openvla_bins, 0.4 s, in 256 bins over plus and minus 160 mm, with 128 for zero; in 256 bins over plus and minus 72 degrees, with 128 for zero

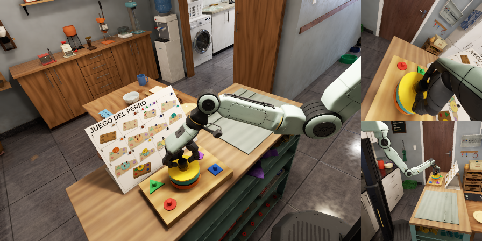R 7 163 755, 13 79 60, -95 27 -14, 22, tips 23 27 129, 22 84 131, 8 52 89, -13 48 80. Base. Camera 1590, -13 -79 -59

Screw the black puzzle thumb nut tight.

127 129 127 121 84 95 49 128 128 128 128 128 128 128 128 128 128 128 128 128 128 128
